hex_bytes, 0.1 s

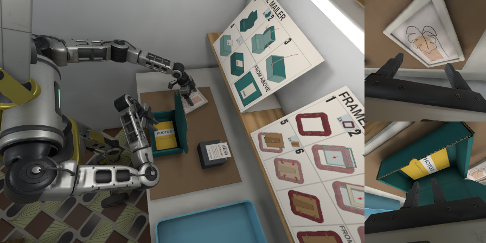R -60 742 368, 54 84 -2, 5 0 100, 27. L 144 798 601, 50 86 -11, 20 0 98, 97. Base. Camera 865, 9 88 47, 100 -10 0

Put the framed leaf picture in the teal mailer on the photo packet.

800800800800800800C0A81E7FD83F800800800253800800800
